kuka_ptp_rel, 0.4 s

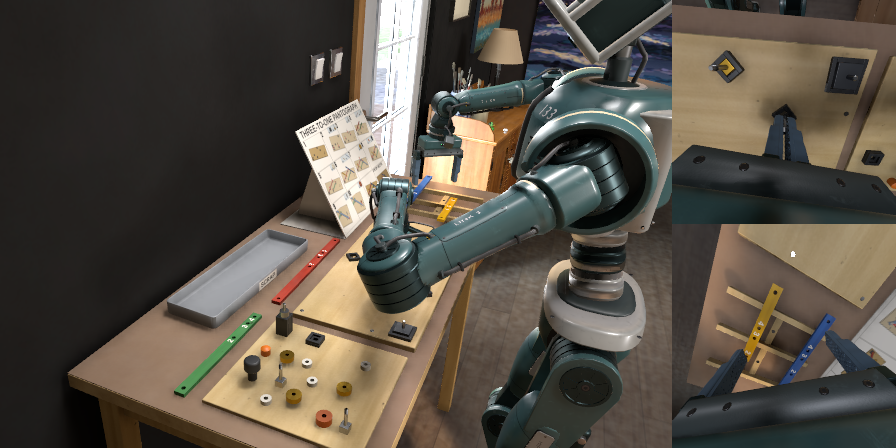R joints 78 80 -89 110 -96 80 -100, 389 -399 104, 1 0 -100, 76 65 0, 110. L joints 59 39 -80 117 64 -92 67, 358 119 42, 0 0 -100, 16 99 0, 5. Torso joints 492. Base. Camera 102 1058 642, 33 -84 -43, -92 -39 4

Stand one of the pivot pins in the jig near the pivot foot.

L: PTP_REL {A1 -0.25, A2 0.24, A3 0.05, A4 0.15, A5 -0.59, A6 0.27, A7 0.39}
L: GRIP(0.0)
